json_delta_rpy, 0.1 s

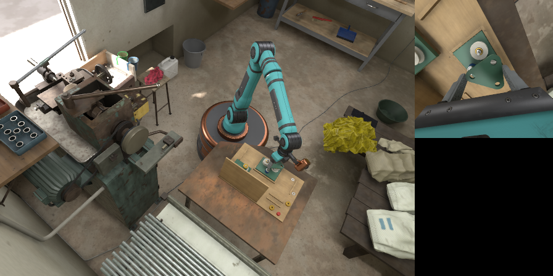R 446 425 899, 0 0 -100, -93 37 0, 80. Base. Camera 1303 383 2077, -52 -25 -82, -58 80 13

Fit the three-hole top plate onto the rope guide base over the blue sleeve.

{"arm": {"position": {"x": 0.0, "y": 0.0, "z": -0.4}, "rotation": {"roll": 0.0, "pitch": 0.4, "yaw": 11.8}, "grip": 0.63}}
